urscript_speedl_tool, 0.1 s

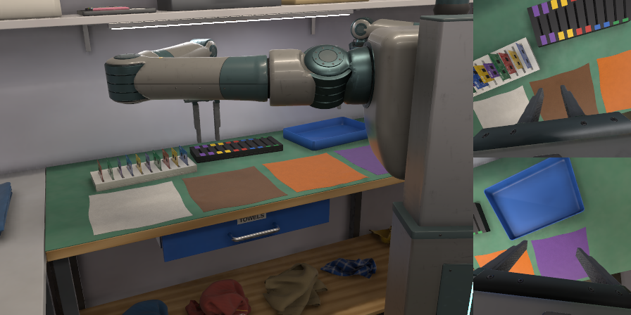R 417 375 1531, 0 100 0, 100 0 -4, 128. L -103 404 1304, 1 100 0, 98 -1 19, 45. Base. Camera 534, -1 34 94, 100 4 0

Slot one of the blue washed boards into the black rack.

speedl(in_tool([0.000, 0.000, 0.000, 0.00, 0.00, 0.00]), a=5) # right
rq_move(0) # right
speedl(in_tool([0.155, -0.089, 0.017, -0.03, 0.01, -0.34]), a=5) # left
rq_move(204) # left
set_base([0.000, 0.000, 0.00])
